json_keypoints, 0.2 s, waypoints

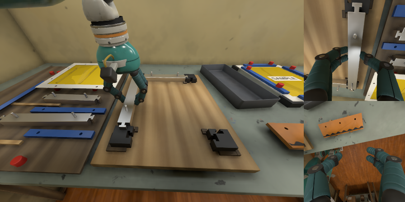R 333 -432 200, -1 0 -100, 1 -100 0, 59, tips 0 -39 146, 12 38 147, -12 38 147. L 401 126 58, 6 -4 -100, -17 98 -5, 24, tips 0 20 144, 12 -21 146, -12 -21 146. Base. Head 12 41. Camera 191 17 247, 74 15 -66, 20 -98 0
{"right": {"points": [333.7, -431.7, 319.6, 332.9, -391.8, 199.6, 333.4, -471.2, 199.5], "thumb": [0.0, -38.9, 145.5], "index": [11.5, 37.6, 146.5], "middle": [-11.5, 37.6, 146.5]}, "left": {"points": [392.9, 131.0, 177.2, 396.8, 147.3, 56.4, 404.3, 104.4, 58.7], "thumb": [0.0, 19.9, 144.0], "index": [11.5, -20.7, 145.8], "middle": [-11.5, -20.9, 145.9]}, "base": [0.0, 0.0, 0.000], "head": [0.201, 0.722]}

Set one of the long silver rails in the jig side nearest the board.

{"right": {"points": [333.7, -431.7, 319.6, 332.8, -391.3, 199.7, 333.3, -471.7, 199.5], "thumb": [0.0, -39.5, 145.5], "index": [11.5, 38.4, 146.6], "middle": [-11.5, 38.4, 146.6]}, "left": {"points": [392.9, 131.0, 174.2, 397.0, 139.7, 53.8, 402.0, 111.5, 55.3], "thumb": [0.0, -6.7, 131.2], "index": [11.5, 1.9, 136.9], "middle": [-11.5, 1.9, 137.0]}, "head": [0.201, 0.721]}
